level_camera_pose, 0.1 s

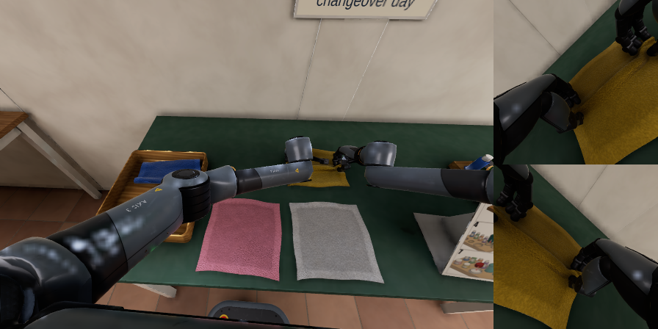R 372 610 499, 0 100 2, -1 -2 100, 16, tips 18 36 120, 25 66 123, 6 71 124, -14 68 121. L 193 610 511, 1 100 1, -19 1 -98, 20, tips 18 -34 121, 25 -68 123, 6 -72 124, -15 -69 121. Base. Head 4 50. Camera 628, 0 77 64, 100 0 0
R593653375500600502499498600016t500500500i500500500m500500500r500500500 L548653378501600501481501402020t500500500i500500500m500500500r500500500 B500500500 E500500

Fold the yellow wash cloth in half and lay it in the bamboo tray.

R593653375500600502499498600024t499491502i500504501m500501500r500502500 L548653378500600501481501402027t499509502i500497501m500500501r500498500
